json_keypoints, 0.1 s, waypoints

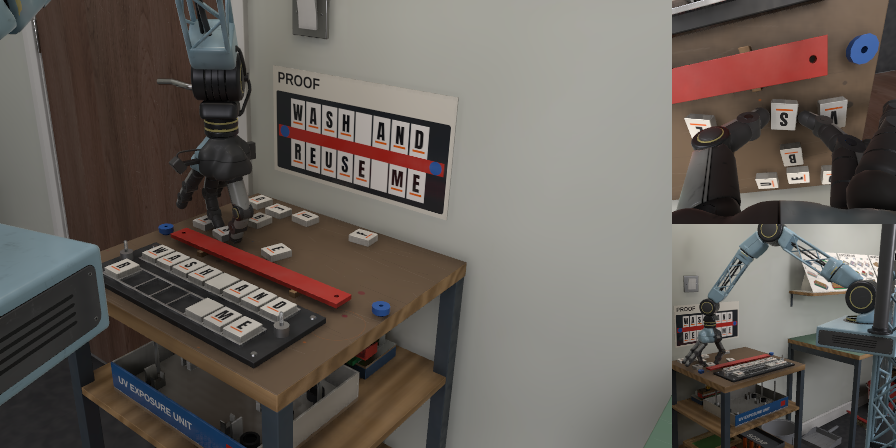R 770 131 23, 0 -1 -100, 50 87 0, 38, tips 0 -32 176, 30 124 157, 0 30 178, -30 122 159. Base. Camera -215 -483 524, 85 34 -40, 38 -92 2
{"arm": {"points": [769.9, 131.9, 143.3, 755.8, 105.9, 23.4, 784.9, 156.6, 23.3], "thumb": [0.0, -31.8, 175.6], "index": [30.3, 124.4, 157.0], "middle": [0.0, 30.0, 177.8], "ring": [-30.3, 122.1, 159.3]}, "base": [0.0, 0.0, 0.000]}

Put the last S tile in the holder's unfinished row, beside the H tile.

{"arm": {"points": [770.5, 132.4, 142.8, 757.2, 107.8, 22.9, 784.6, 155.7, 22.7], "thumb": [0.0, -29.3, 175.6], "index": [30.3, 125.2, 156.6], "middle": [0.0, 27.5, 177.8], "ring": [-30.3, 125.3, 156.2]}, "base": [0.0, 0.0, 0.001]}
